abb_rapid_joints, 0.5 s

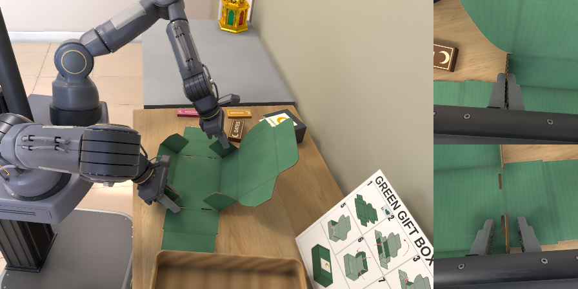R joints 17 58 32 136 -141 67 129, 422 -118 28, 64 0 -77, 0 -100 0, 33. L joints 19 55 43 105 -98 52 80, 550 109 73, 45 0 -89, 0 -100 0, 2. Torso joints 469. Base. Camera 507 -795 842, 1 76 -65, 99 6 9
T_ROB_R: MoveAbsJ [16.9,58.2,32.4,136.4,-141.1,67.0,128.8], vmax, fine, tool0;
T_ROB_R: g_MoveTo 33.3;
T_ROB_L: MoveAbsJ [18.8,54.8,43.5,104.7,-97.7,52.4,79.8], vmax, fine, tool0;
T_ROB_L: g_MoveTo 2.2;
Set_torso [469.3];
Set_base [0.0,0.0,0.0];

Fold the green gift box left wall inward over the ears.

T_ROB_R: MoveAbsJ [17.3,55.7,32.7,127.0,-136.5,57.7,120.7], vmax, fine, tool0;
T_ROB_L: MoveAbsJ [18.7,54.8,43.3,104.9,-98.5,52.2,80.5], vmax, fine, tool0;
T_ROB_L: g_MoveTo 0.0;
Set_base [-0.1,-0.1,0.0];
